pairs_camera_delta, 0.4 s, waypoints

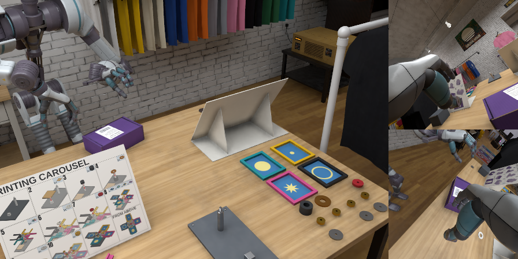R -560 -31 1472, -12 89 43, 76 -20 61, 80, tips 21 8 153, 30 108 154, 6 108 155. L -325 -190 1698, 66 72 -20, -37 55 75, 60, tips 21 -18 153, 30 -98 155, 6 -98 155. Base. Camera 907, -4 -85 -52

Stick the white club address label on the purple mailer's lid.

R: position x=-35 y=+7 z=-28 rotation rx=+0.0 ry=-0.2 rz=+0.4 grip=+1 thumb thumb_x=+0 thumb_y=+0 thumb_z=+0 index index_x=+0 index_y=+0 index_z=+0 middle middle_x=+0 middle_y=+0 middle_z=+0 | L: position x=+0 y=+0 z=+0 rotation rx=+0.1 ry=-0.1 rz=-0.1 grip=+1 thumb thumb_x=+0 thumb_y=+0 thumb_z=+0 middle middle_x=+0 middle_y=+0 middle_z=+0 | base forward=+0 left=+0 turn_left=+0.0
